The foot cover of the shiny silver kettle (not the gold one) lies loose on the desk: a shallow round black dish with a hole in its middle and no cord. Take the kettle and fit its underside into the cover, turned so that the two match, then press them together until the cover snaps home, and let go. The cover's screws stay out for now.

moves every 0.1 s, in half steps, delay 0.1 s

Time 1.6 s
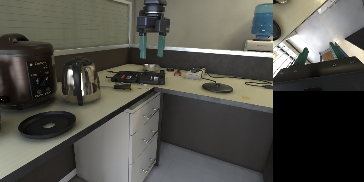C519 R512523415500600503581499559072e600395357

R376500533502522501500
R376500533503522503500
R377500535503522503500
R377500535502524501500
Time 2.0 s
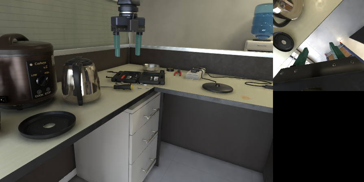C519 R490522421500600504588499547072e585408360

R379502536502524501500
R378502533502522501500
R378502533503522503500
R377500535503522503500
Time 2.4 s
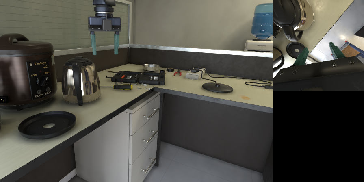C519 R469523427500600505594498534072e571426364

R384502532502522501500
R397502530502520501500
R419502524502516501500
R439500518502510501500
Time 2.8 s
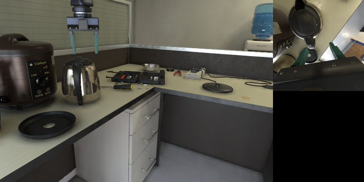C519 R450523433500600506598498522072e559451369

R464500512502506501500
R482500506
hold
hold
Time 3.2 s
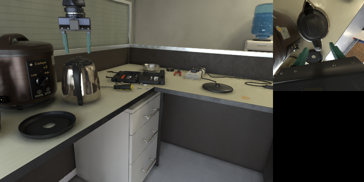C519 R445523434500600506598499519072e556461372

hold
R500502497
R500512487
R499524476
R498544470500502500500
